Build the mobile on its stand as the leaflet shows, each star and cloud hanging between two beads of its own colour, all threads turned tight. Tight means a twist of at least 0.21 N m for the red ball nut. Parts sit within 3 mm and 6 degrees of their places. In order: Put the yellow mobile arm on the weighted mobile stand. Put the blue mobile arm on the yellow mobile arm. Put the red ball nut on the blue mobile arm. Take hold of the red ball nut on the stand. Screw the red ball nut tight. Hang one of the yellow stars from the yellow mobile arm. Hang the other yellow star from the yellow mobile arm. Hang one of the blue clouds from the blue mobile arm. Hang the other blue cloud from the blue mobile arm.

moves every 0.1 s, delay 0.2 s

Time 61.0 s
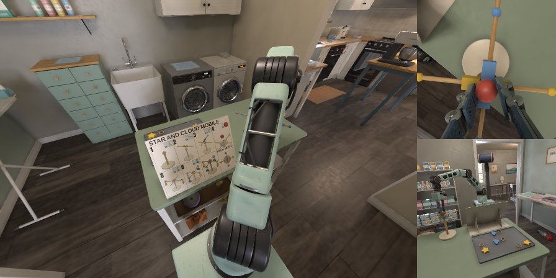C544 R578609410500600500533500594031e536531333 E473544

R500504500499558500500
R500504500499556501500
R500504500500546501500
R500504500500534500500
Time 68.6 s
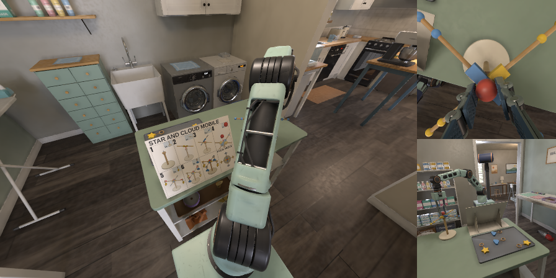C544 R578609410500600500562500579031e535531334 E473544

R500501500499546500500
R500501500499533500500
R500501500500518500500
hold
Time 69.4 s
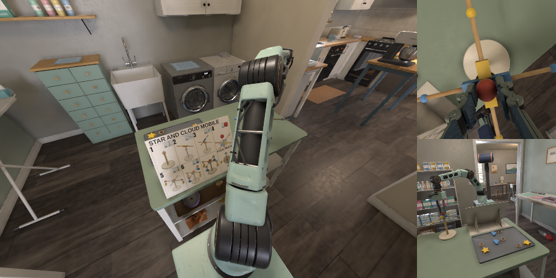C544 R578609410501600500600499496031e530533336 E473544

hold
R500499500501498500500
R500499500501488500500
R500500500500475500500
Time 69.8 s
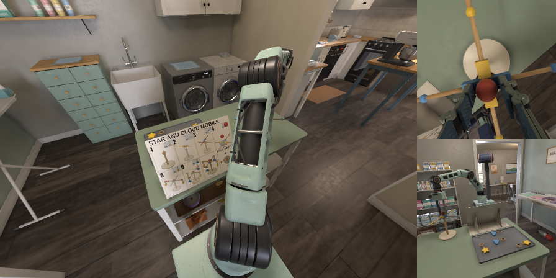C544 R578609410501600499600499496041e530533336 E473544

R500500501500460500500
R500500501500449500500
R501499500500444500500
R500500499500442499500
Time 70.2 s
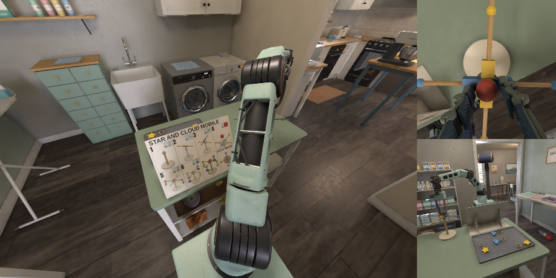C544 R578609410500600500592500540041e533532335 E473544

R500500500500443499500
R500500500500443500500
R501500500500443500500
R500500499500443500500
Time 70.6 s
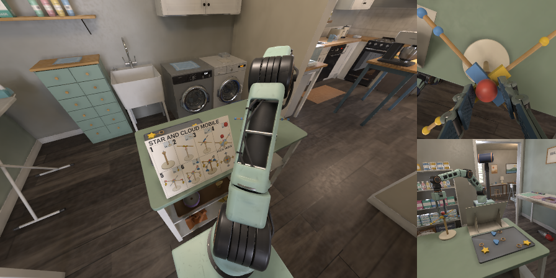C544 R578609410501600500529500596041e537531333 E473544

R499499500500443500500
R500500500500443500500e512499495
R501501500500443499500
R500500500500442500500
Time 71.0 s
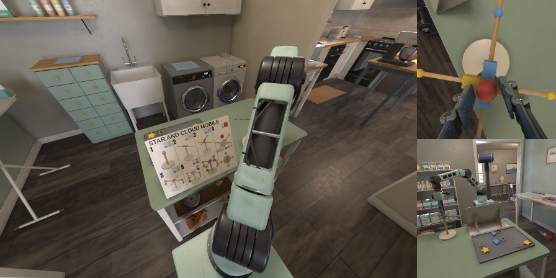C544 R578609410500600500456500590041e539531332 E473544

R499499500500443500500
R500500500500443500500
R501500500500442500500
R500500500500442500500
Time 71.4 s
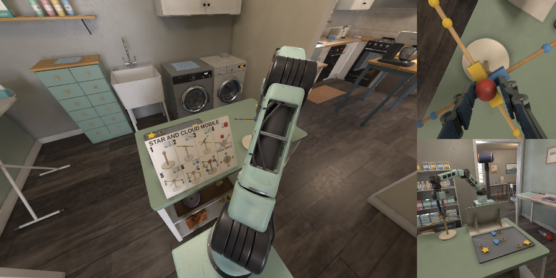C544 R578610410500600500401500515041e545531329 E473544

R500500500501443499500
R500500500501442499500
R500500500500442500500
R500501500500443500500
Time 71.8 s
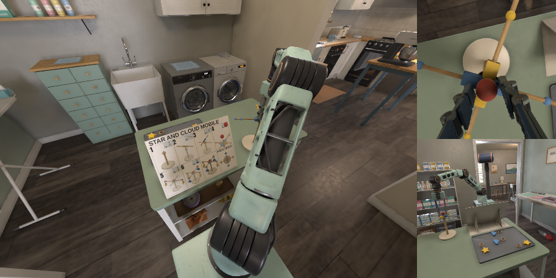C544 R578610410500600500418500443041e547531328 E473544

R500501500500443500500e512504496
R500500499500443499500
R501500500501443499500
R500500500500446500500
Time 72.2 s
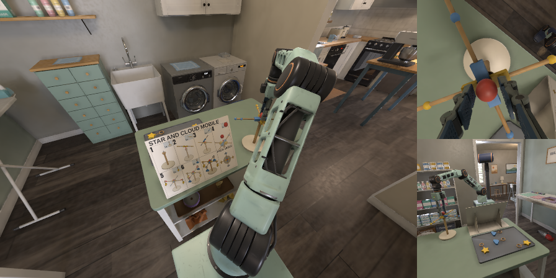C544 R578610410500600500490500400041e552532327 E473544

R500500500500455500500
R500500500500467500500
R499500500500482500500
R500500500500494500500
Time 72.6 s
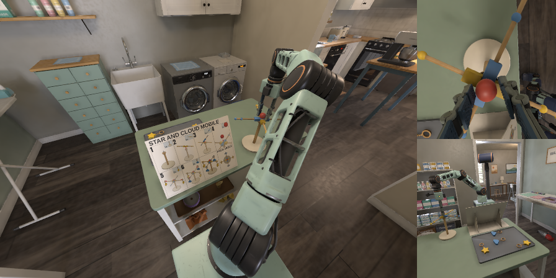C544 R578610410500600500567500426041e556534325 E473544

hold
hold
R500499500500500500473
hold
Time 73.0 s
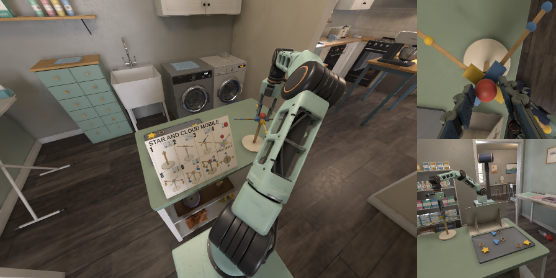C544 R578610410500600500575500433041e556534325 E473544

hold
hold
hold
hold
